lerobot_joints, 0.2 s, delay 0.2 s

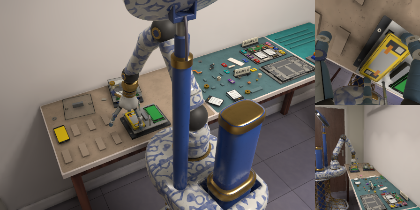R joints -5 19 9 131 12 26 100, 393 118 55, 3 15 -99, -12 -98 -16, 140, tips 0 -82 147, 66 38 146, -66 38 146. Torso joints 550. Base. Camera -598 571 1046, 65 -41 -64, -56 -83 -4
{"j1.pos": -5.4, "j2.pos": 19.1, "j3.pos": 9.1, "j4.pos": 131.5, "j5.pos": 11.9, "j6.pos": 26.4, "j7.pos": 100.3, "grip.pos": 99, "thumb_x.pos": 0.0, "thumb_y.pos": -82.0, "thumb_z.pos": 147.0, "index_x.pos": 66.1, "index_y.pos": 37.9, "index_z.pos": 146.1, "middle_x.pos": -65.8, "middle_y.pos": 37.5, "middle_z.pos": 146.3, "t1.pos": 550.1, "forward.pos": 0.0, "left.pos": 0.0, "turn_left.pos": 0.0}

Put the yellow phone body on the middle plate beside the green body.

{"j1.pos": -5.4, "j2.pos": 19.1, "j3.pos": 9.1, "j4.pos": 131.6, "j5.pos": 11.9, "j6.pos": 26.3, "j7.pos": 100.3, "grip.pos": 99, "thumb_x.pos": 0.0, "thumb_y.pos": -82.7, "thumb_z.pos": 147.0, "index_x.pos": 67.2, "index_y.pos": 38.6, "index_z.pos": 145.9, "middle_x.pos": -66.5, "middle_y.pos": 38.7, "middle_z.pos": 146.0, "t1.pos": 550.1, "forward.pos": 0.0, "left.pos": 0.1, "turn_left.pos": 0.0}
